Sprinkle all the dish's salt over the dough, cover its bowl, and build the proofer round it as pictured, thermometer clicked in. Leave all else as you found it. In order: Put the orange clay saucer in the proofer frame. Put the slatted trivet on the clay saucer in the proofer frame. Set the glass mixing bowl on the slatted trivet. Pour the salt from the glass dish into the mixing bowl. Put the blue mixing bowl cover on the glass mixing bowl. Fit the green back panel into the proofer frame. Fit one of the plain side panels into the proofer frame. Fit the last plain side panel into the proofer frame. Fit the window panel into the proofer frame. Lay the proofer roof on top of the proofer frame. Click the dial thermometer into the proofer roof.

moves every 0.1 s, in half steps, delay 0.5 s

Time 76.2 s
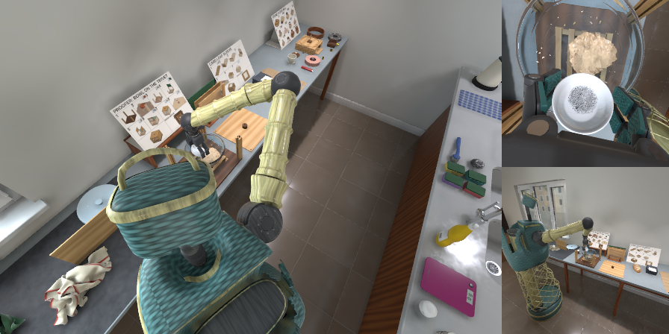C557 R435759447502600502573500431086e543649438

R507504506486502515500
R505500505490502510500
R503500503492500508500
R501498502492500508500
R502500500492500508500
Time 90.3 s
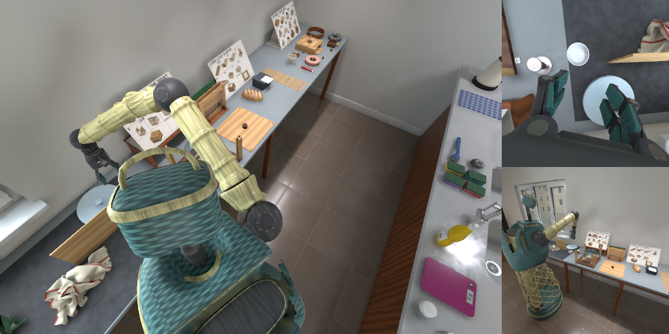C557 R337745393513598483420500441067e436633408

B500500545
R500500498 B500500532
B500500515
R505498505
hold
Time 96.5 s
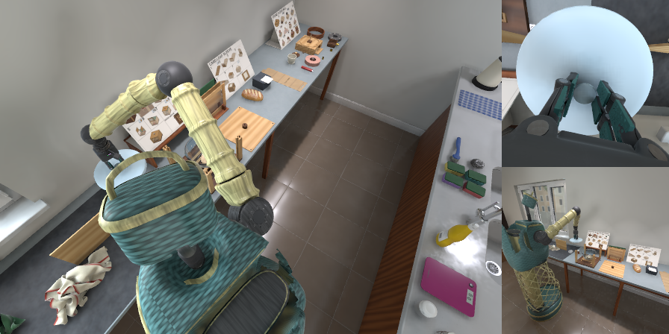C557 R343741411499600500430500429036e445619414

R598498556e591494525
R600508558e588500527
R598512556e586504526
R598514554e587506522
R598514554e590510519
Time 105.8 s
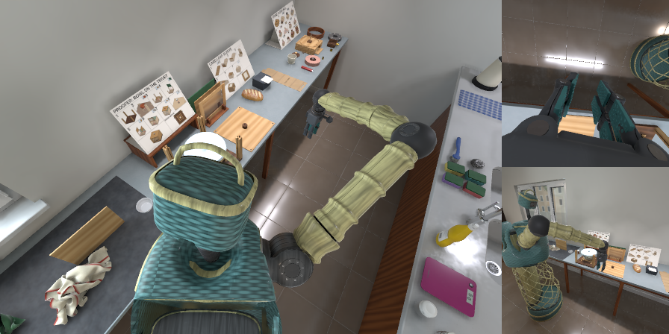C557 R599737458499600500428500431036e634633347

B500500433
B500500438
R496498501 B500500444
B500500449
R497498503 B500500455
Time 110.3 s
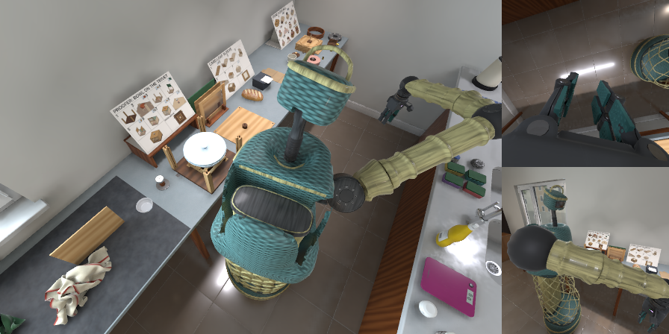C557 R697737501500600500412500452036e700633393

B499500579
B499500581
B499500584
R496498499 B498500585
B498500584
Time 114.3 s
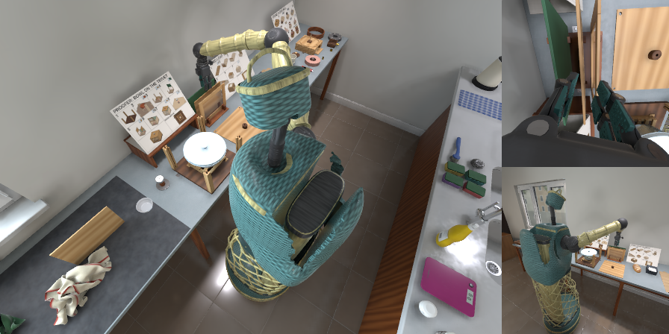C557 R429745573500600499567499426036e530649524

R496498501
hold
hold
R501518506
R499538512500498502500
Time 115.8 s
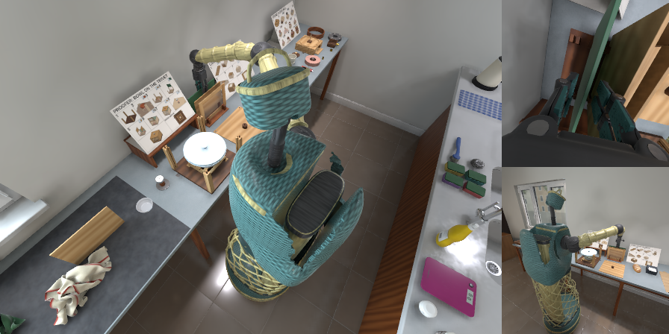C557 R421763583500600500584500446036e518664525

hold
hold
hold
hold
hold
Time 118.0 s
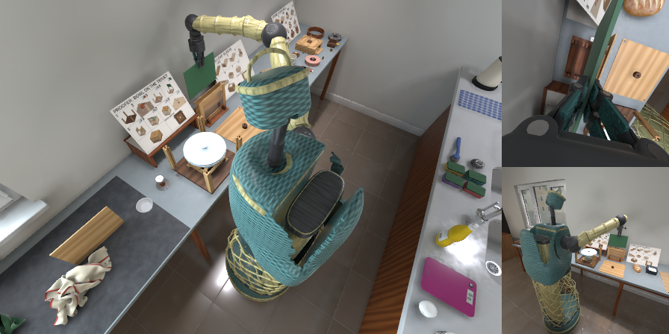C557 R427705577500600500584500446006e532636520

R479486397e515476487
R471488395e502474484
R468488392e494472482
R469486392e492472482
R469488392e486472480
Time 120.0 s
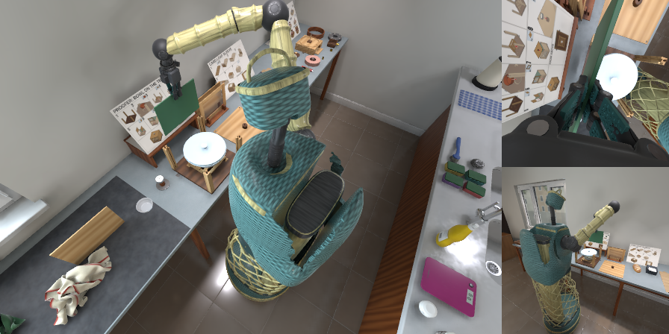C557 R409699482500600501584500445006e524609500

hold
R500500500
R504510511496498501500
R509518523493498503500
R509522523493500503500
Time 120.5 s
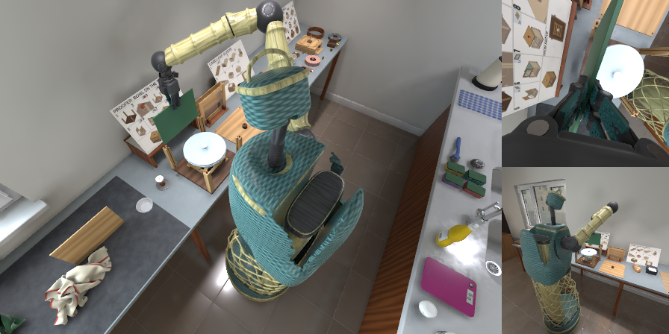C557 R408704477500600500584500445006e521609499

R506520512495500503500
R503516503
R504514501
R502514500
R501516502
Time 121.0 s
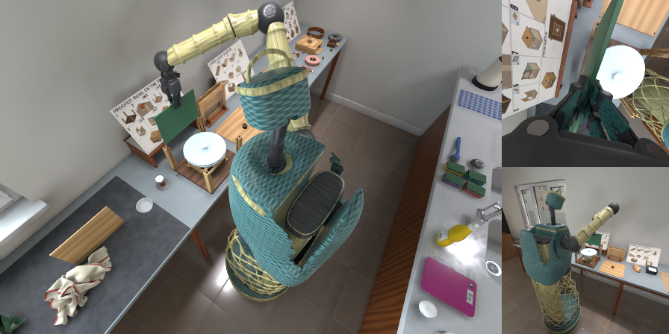C557 R410708481499600496584499446006e523612503

R500516500e492510506
R499518498502500499500e489508504
R497526493505500497500
R496532491505500495500
R494532490507500496500
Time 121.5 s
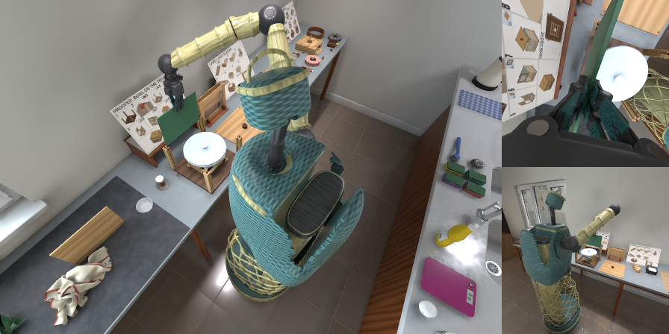C557 R410712482498600495584499446006e523614505

R496528493
R499516496502500499500
hold
R499498498
hold
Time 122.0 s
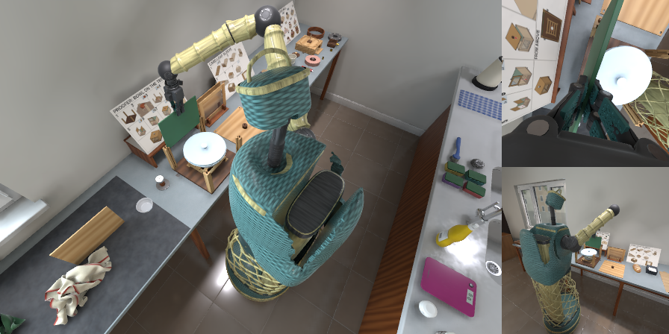C557 R409720480500600498584499446006e518615504

hold
hold
R500520498
R500544500e486520509
R500564500e481528512
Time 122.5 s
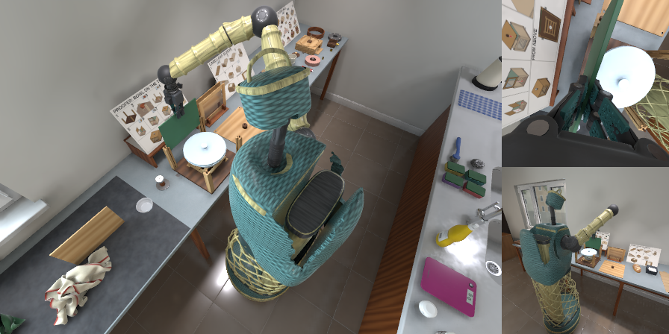C557 R409722480501600499584499446006e516616503

R500570500e477528509
R500574498e473528508
R502570500e473530508
R502572500e473530508
R502572500e473532508
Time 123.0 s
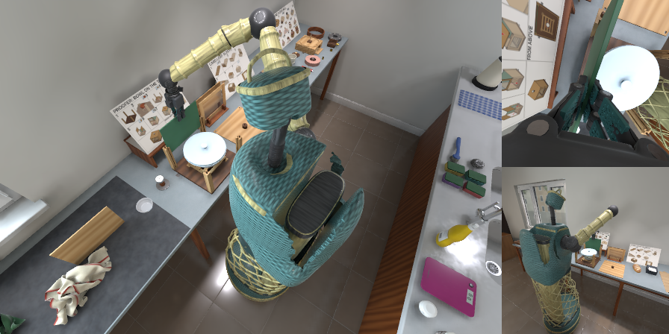C557 R409731480501600499584499446006e513619505

R500564500e474530506
R500554500e479526503
R502540500e485520503
R502526500e489514502
R502512500e496504501
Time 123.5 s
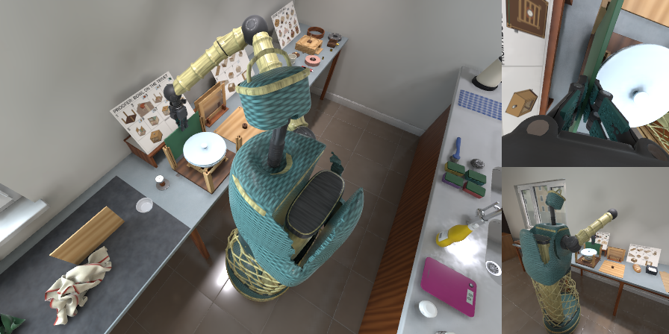C557 R409751480501600499584499446006e506627507

Re500502502
hold
hold
R500500500500500500518
hold
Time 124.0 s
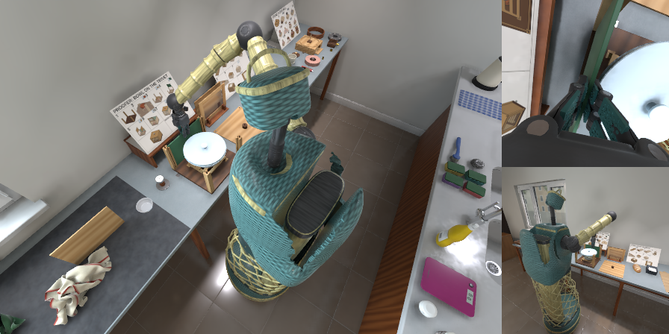C557 R409761480501600499584499446006e502632507

R500500500
hold
R499498498
hold
hold
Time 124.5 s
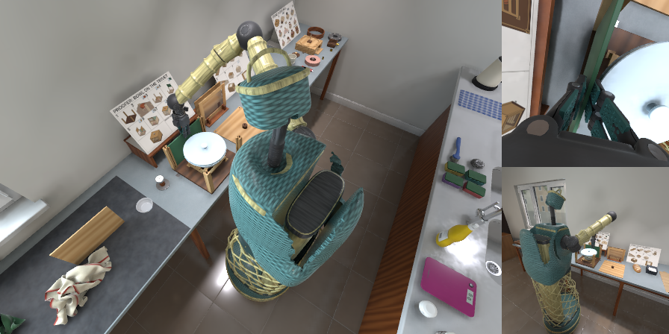C557 R409761480501600499584499446024e502632507

hold
R500476500
R500452500
R503434507e533474499
R508432520e540478505
R514442555e550488514
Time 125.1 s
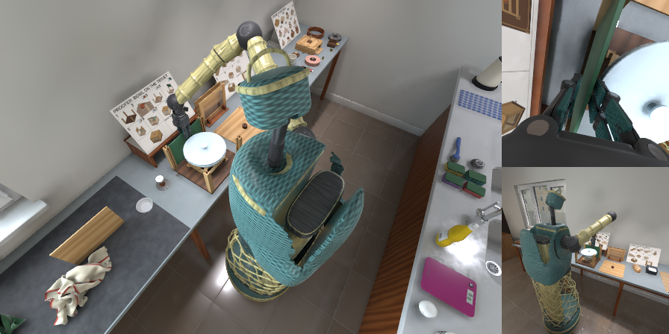C557 R409761480501600499584499446024e502632507

R519458585e556500523
R524472600e557510528
R526478602e553514527
R527486605e549518526
R527494605502500500497e544520523
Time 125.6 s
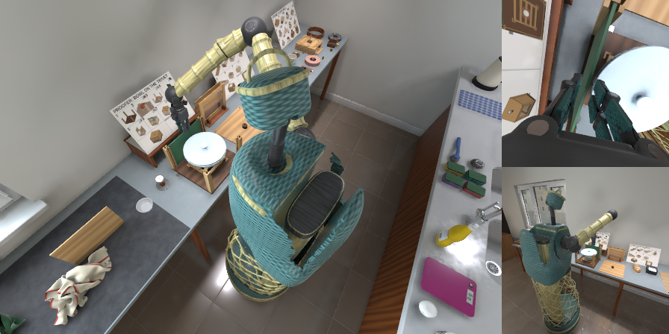C557 R410747483500600500584499446024e511626508

R529502607502502500497e540524522
R527506605e532528522
R527510605e526528520
R525512604e522530519
R525514604e519530517
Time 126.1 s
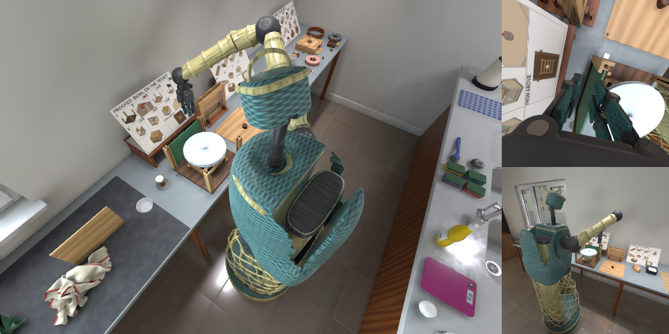C557 R416740510500600499584499446024e526630515

R526516602e515532516
R526516602e511532515
R526516602e507532514
R525514598e503532513
R521512589e499532512
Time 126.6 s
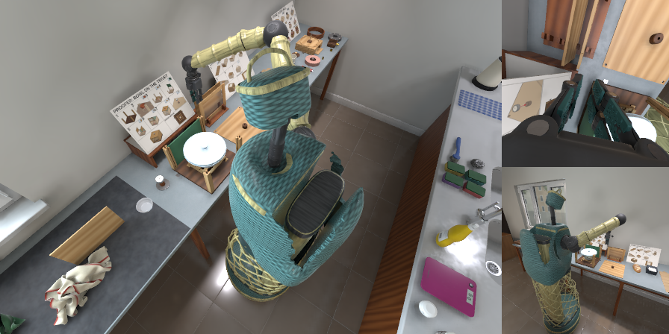C557 R423743539500600499584499446021e533638521

R515508569e496524507
R510506543e495516505
R504502519
R501500504
hold
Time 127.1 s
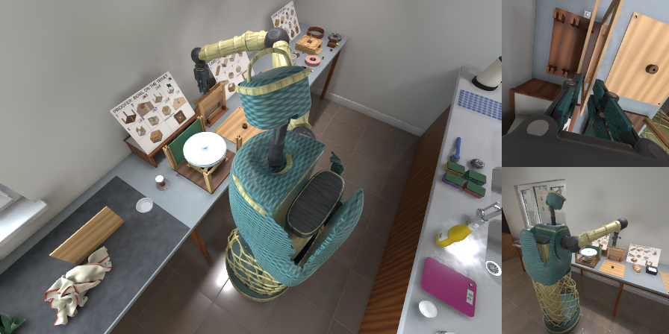C557 R430747567500600499584499446021e535648525

R499498498
hold
hold
R499516496
R497534495502498500500
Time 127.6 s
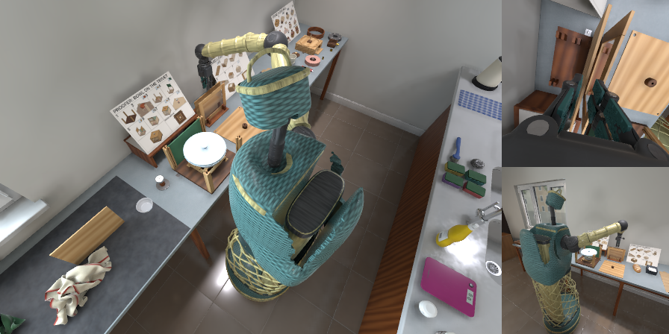C557 R432748576500600499584500446021e534650526

R497544495
R497542497
R499536498500500500500
R499530498
R500518498
hold
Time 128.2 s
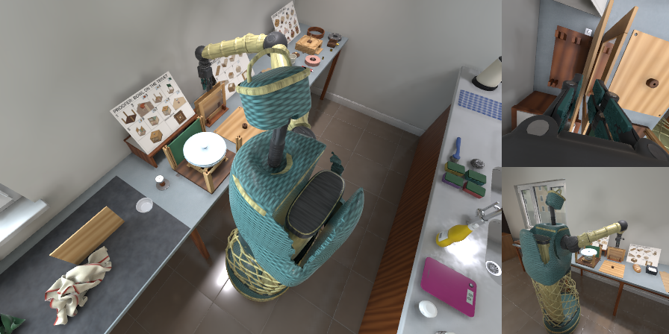C557 R432753575500600500584500446021e533652526

hold
R499498498500500500479
hold
hold
hold
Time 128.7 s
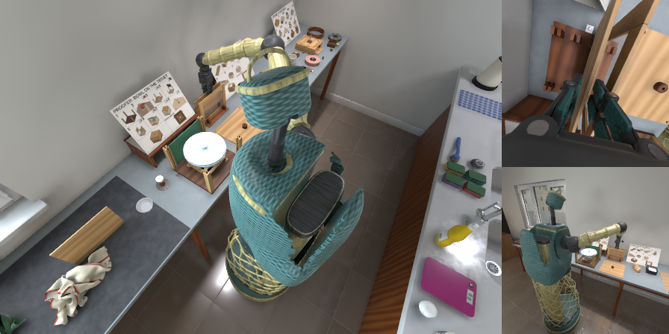C557 R432761575500600500584500446021e531655526

hold
hold
R500474500e510494500
R500448498e515482497
R500426498e516470493
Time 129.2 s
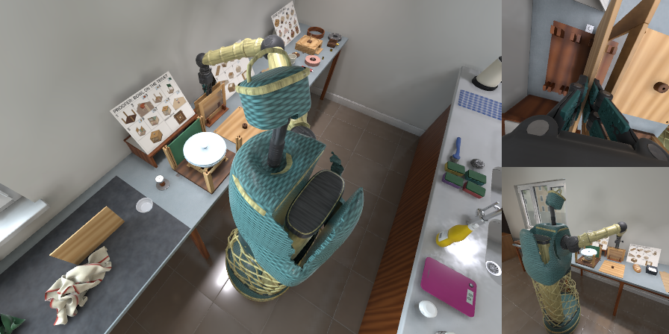C557 R432761575500600500584500446006e531655526

R499416496e514466491
R500404492500502500500e517458490
R503398488500506500500e519454488
R503390486500506500500e520450484
R503388486500506500500e516454483
R505386487500506500500e516454483
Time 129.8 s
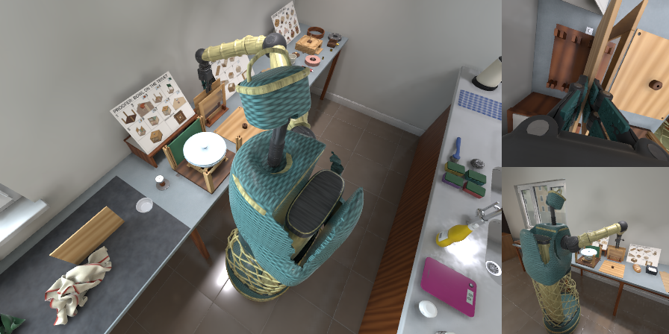C557 R432750575500600500584500446006e534650525

R505386487500508500500e514454483
R503386486500508500500e511454480
R502388484500506500500e507456479
R506398475500512500500e513458480
R509410461500518500500e519458480
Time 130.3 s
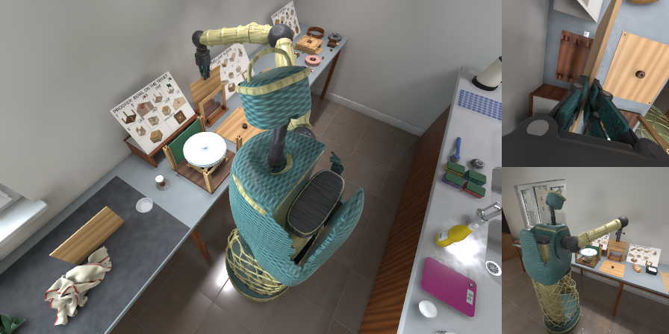C557 R433722572500600500582500442006e540637521

R513438443500526500500
R518464432498534500500
R521482427498538500500
R521488427498538500500
R521488425498538500500e537472482
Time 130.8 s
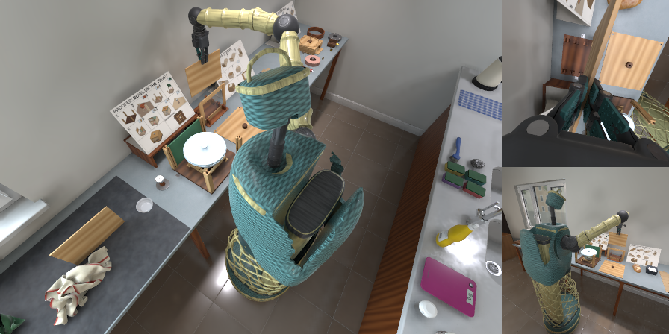C557 R434694567500600500576501435006e544625516

R521488425500538500500e535474481
R523488427500538500500e534472479
R523488427498538500500e532470477
R521488427498536500500e528470476
R521488425498536500500e527470473
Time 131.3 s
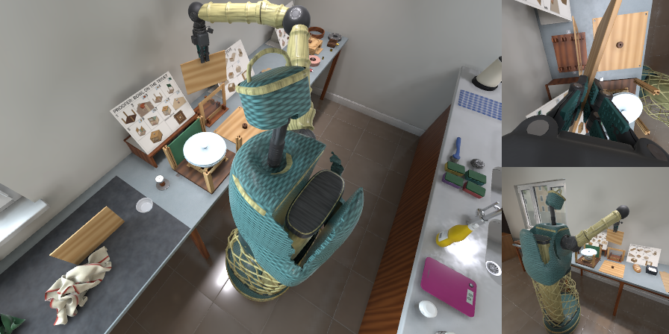C557 R440686549500600500551500414006e555615510

R521488425498538500500e525468471
R521488427498538500500e523468470
R519490426500536500500e519468470
R521492427500536498500e520468468
R521494427498538500500
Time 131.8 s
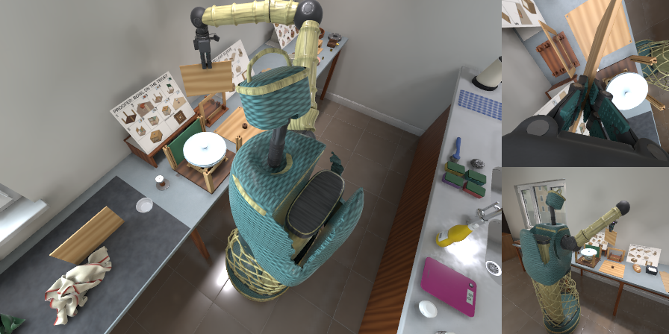C557 R446684530500600500518501402006e563607504

R521500427498538500500
R521522429500534500500
R520548433500532500500
R517568442498530500500e493486486
R516576450498528500500e485492494
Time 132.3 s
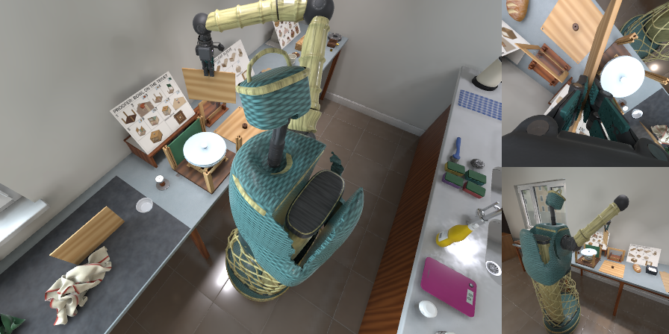C557 R452682510500600501483501401006e570599495

R511564461498520500500e482494496
R509542471498512500500e485494494
R504520482500506500500e492498498
hold
hold
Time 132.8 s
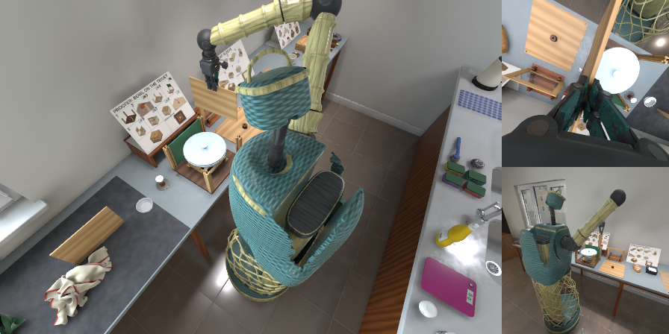C557 R457694493500600500453500412006e569593489

hold
R507512496501500504500
R512524493504500507500
R512524494
R505518497501498502500
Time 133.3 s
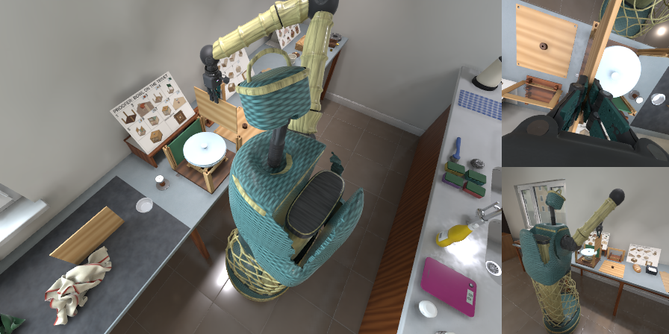C557 R459702488500600500446500416006e567592488

R502516499
R505514497500500500500
R505514497
R500514498
R498516500499500498500e488508509
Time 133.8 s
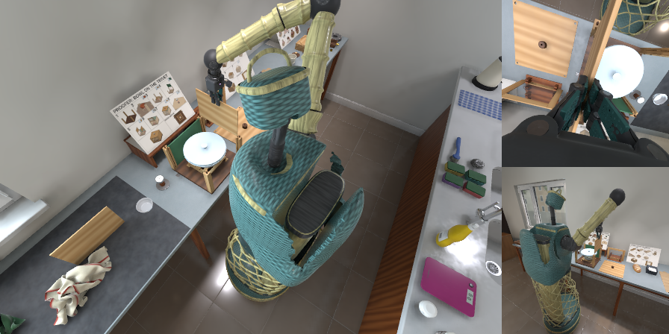C557 R461707487496600502446500416006e569592488

R496520501e483510512
R495526503497500495500e476510513
R493528504497500495500e470510514
R491530502497500495500e470510516
R491526502497500495500e473508512
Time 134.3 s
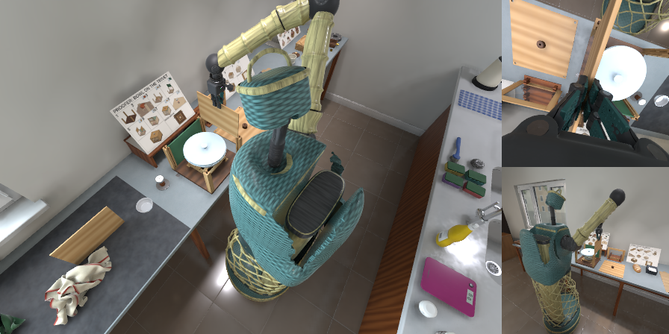C557 R461711487496600502446500416006e567593489

R494514501e482506506
R498502500
hold
R500498498
R498502500
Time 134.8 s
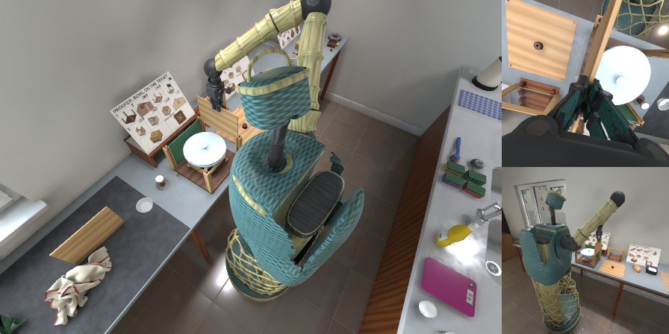C557 R460719488500600500446500416006e560595493

R498522500
R500542498
R500560498e467514517
R502570500e461520520
R502576500e455520518
